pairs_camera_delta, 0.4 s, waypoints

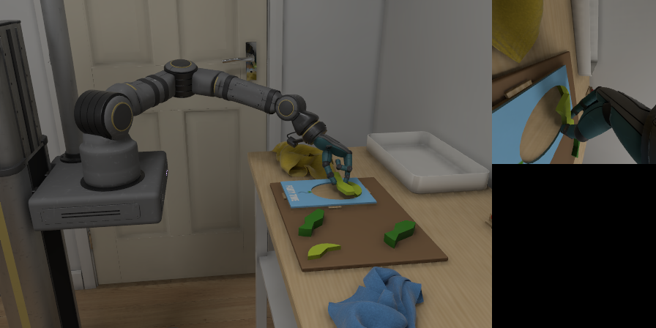R 227 39 1075, 6 95 -30, 100 -4 7, 7, tips 12 24 104, 13 50 106, 6 37 54. Base. Camera 490, -1 -93 -37

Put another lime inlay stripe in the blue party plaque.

position x=-7 y=+6 z=+12 rotation rx=+0.5 ry=+6.5 rz=+2.6 grip=-7 thumb thumb_x=+1 thumb_y=+7 thumb_z=-1 index index_x=+1 index_y=-8 index_z=-2 middle middle_x=+0 middle_y=+0 middle_z=+1 | base forward=+0 left=+0 turn_left=+0.0
